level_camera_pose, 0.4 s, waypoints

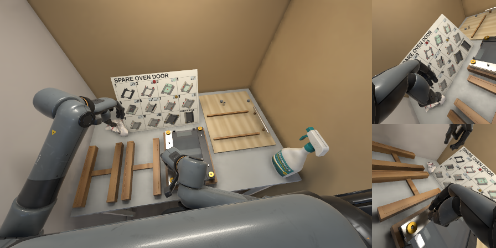R -66 593 200, -5 100 3, -61 -6 79, 5, tips 17 35 123, 24 55 125, 6 58 125, -14 42 57. L -281 462 343, 0 100 0, -30 0 -95, 25, tips 17 -26 123, 25 -68 124, 6 -68 124, -13 -41 67. Base. Camera 659, 0 82 57, 100 0 0
R483648300495600503439494579005t500500500i500500500m500500500r500500500 L430615336500600500470500405025t500500500i500500500m500500500r500500500 B500500500

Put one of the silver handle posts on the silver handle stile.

R483651300495600503439494579000t501508498i500496499m500496498r500500501 L430615336500600500470500405026t499500500m500499500
